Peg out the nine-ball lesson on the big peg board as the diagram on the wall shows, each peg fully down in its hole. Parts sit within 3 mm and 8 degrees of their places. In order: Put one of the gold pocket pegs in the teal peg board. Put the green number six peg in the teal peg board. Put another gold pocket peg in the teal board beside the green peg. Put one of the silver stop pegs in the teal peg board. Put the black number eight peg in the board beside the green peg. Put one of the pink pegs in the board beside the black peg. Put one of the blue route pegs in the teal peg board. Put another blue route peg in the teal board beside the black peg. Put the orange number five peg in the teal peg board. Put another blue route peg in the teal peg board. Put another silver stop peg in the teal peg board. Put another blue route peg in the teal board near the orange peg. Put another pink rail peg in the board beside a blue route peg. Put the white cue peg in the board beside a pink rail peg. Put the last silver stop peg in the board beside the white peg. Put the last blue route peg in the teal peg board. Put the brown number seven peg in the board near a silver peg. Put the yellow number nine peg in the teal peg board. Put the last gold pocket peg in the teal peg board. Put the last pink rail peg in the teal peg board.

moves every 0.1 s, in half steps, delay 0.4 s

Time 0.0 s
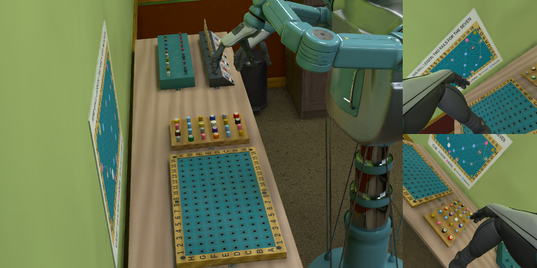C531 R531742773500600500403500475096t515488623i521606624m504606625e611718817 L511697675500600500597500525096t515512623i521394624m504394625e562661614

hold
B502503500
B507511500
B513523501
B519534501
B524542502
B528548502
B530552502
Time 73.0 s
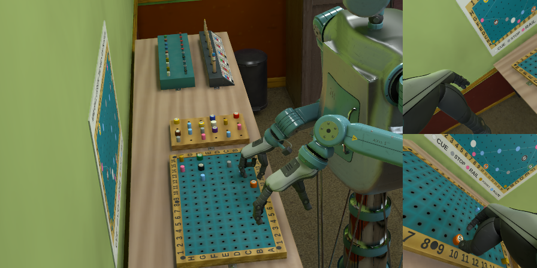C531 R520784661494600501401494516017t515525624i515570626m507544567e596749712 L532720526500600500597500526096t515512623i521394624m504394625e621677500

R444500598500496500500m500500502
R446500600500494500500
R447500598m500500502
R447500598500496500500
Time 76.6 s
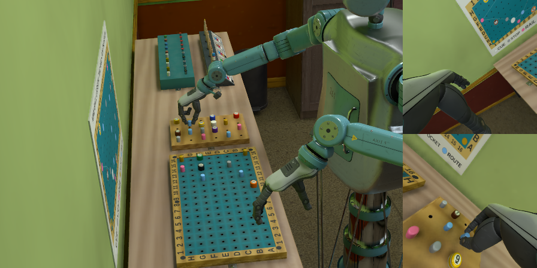C531 R468786757494600500400494500003t515532624i516557626m506544571e562713754 L532720526500600500597500526096t515512623i521394624m504394625e621676500

R529496407m500500497
R530500403m500500497
R529500401
R529500401
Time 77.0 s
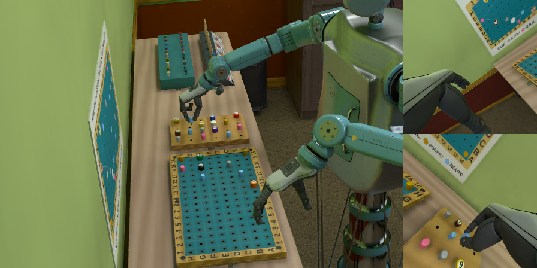C531 R472780746494600501400494500003t515532625i516557626m506544568e566709757 L532720526500600500597500526096t515512623i521394624m504394625e621676500

R530502403m500501498
R530500403
R529500401
R529500401
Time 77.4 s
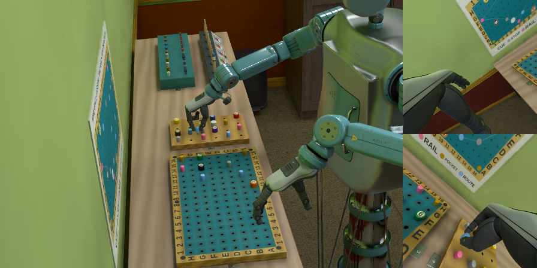C531 R478780725494600500400494500003t515532625i516557626m506544565e570718753 L532720526500600500597500526096t515512623i521394624m504394625e621676500

R530502403
R530502403
R529502401
R529500401
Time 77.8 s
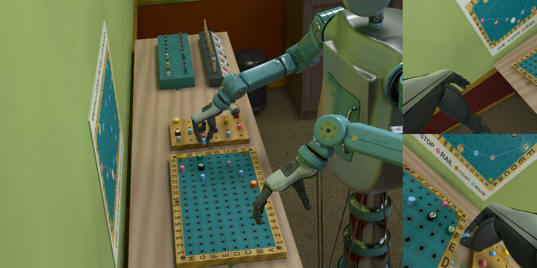C531 R484780704494600500400494500004t515532625i516557626m506545563e572728746 L532720526500600500597500526096t515512623i521394624m504394625e621676500

R529500401e492540441
R530500403e492536438
R531502405e495534432
R528506414e499530436
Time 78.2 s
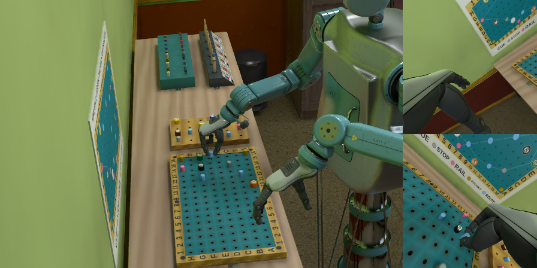C531 R490780684494600500400494500004t515532625i516557626m506545563e571738734 L532719526500600500597500526096t515512623i521394624m504394625e621676500

R523512428
R515520449
R509524467
R504524484
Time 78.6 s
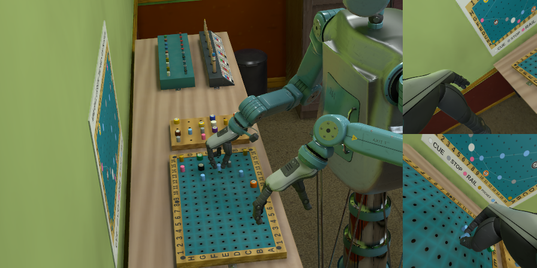C531 R496781664494600500400494500004t515532625i516557626m506545563e570745720 L532720526500600500597500526096t515512623i521394624m504394625e621677500

R503520494
hold
hold
R500500500
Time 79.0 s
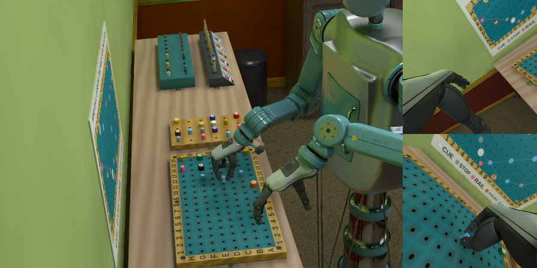C531 R498785656494600500400494500004t515532625i516557626m506545563e571748714 L532719526500600500597500526096t515512623i521394624m504394625e621677500

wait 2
R500502500
R499504499
R497506497
R496508499
R500508500
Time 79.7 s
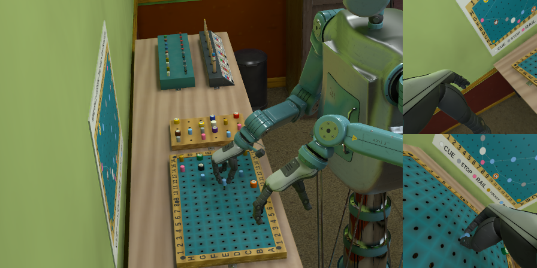C531 R498787656494600500400494500004t515532625i516557626m506545563e571748713 L532720526500600500597500526096t515512623i521394624m504394625e621677500

R500506500
R500508500
R500510500
R500510500
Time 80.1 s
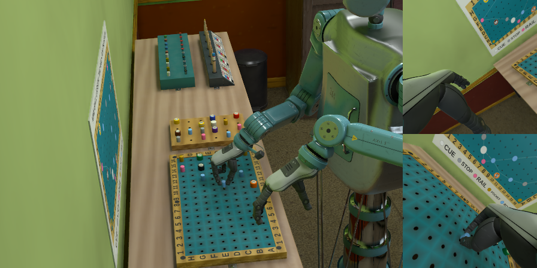C531 R498788656494600500400494500004t515532625i516557626m506545563e571748713 L532720526500600500597500526096t515512623i521394624m504394625e621677500

R500506500
hold
hold
R500502500t501506498i501494498
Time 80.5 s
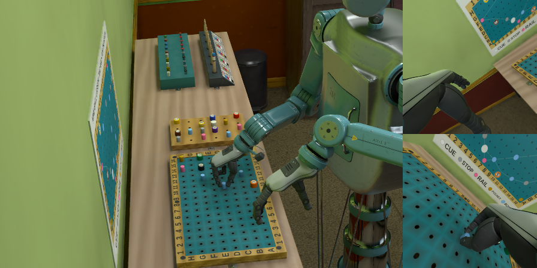C531 R498790656494600500400494500004t515532625i516557626m506545563e572748713 L532720526500600500597500526096t515512623i521394624m504394625e621677500

R500504500t500502500i500498500
Rt500499500i500501500
R500500500t500499500i500501500
R500492500t500498500i500502500
R500482500t500498500i499503500
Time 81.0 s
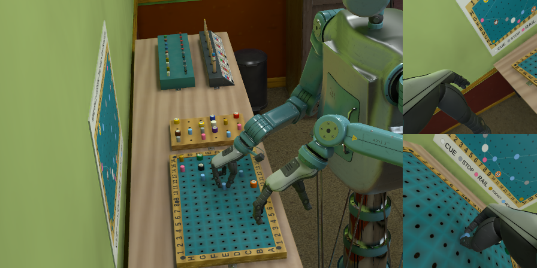C531 R498791656494600500400494500004t515532625i516557626m506545563e572748713 L532720526500600500597500526096t515512623i521394624m504394625e621677500

R497470506t500495500i499508499m500500502
R492464514t500494500i499509499m500498504
R483468533500498500500t501497499m500499504
R471476555500496500500t500500499m500498505e483478547
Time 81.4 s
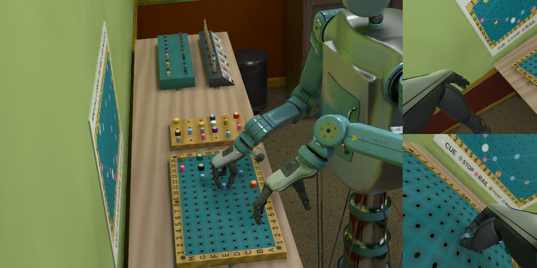C531 R498790656494600500400494500007t515530625i516559627m506545563e572748713 L532720526500600500597500526096t515512623i521394624m504394625e621677500

R460488575i500501500m500498504e482470563
R452496589500498500500t500501500i500499500m500499504
R451502597500496500500
R451502597m500500502
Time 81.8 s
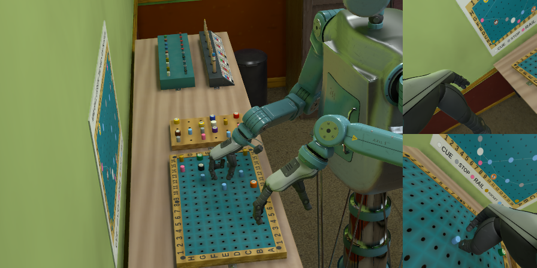C531 R496783660494600500400494499015t515525625i515567626m506544567e569745719 L532720526500600500597500526096t515512623i521394624m504394625e621676500

R451502597500498500500m500501502
R451502597500498500500
R451500597500496500500
R450500595m500501501
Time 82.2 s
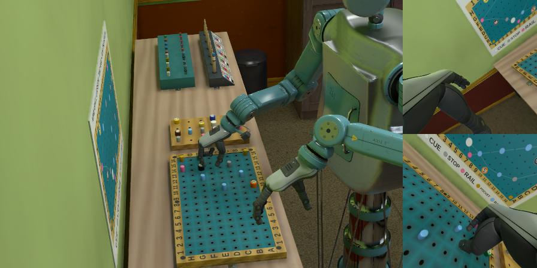C531 R486782679494600500400494496014t515526624i515567626m506542572e567738732 L532720526500600500597500526096t515512623i521394624m504394625e621676500

R450500595500498500500
R451502597500498500500
R451500597500496500500
R451502594
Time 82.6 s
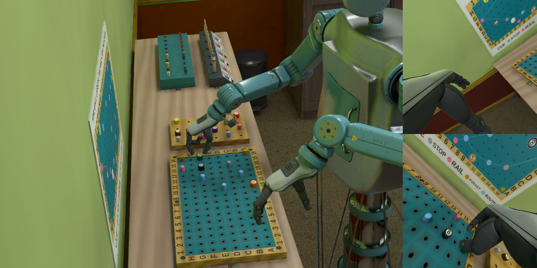C531 R476783700494600500400494494014t515526624i515567626m507543573e564729742 L532720526500600500597500526096t515512623i521394624m504394625e621676500

R456504582
R466510569
R478514548500498503500
R485514527
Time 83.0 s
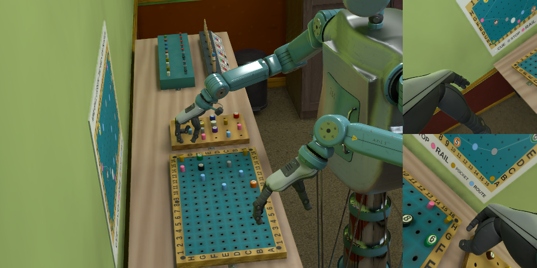C531 R466783720495600499400495492014t515526624i515567626m507543574e559721746 L532719526500600500597500526096t515512623i521394624m504394625e621676500

R493510510
hold
hold
hold
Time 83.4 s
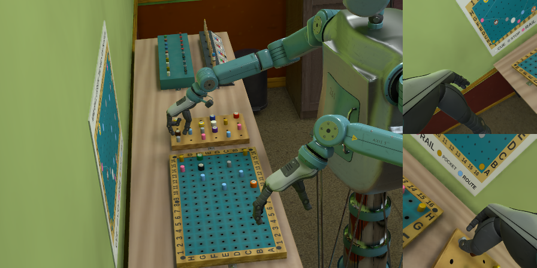C531 R459785733494600499401494491014t515526624i515567626m507543574e555720746 L532720526500600500597500526096t515512623i521394624m504394625e621676500

R500514500t500505500i500493500
R500526500
R501526499i501493499
R500518500t500504500i501493499
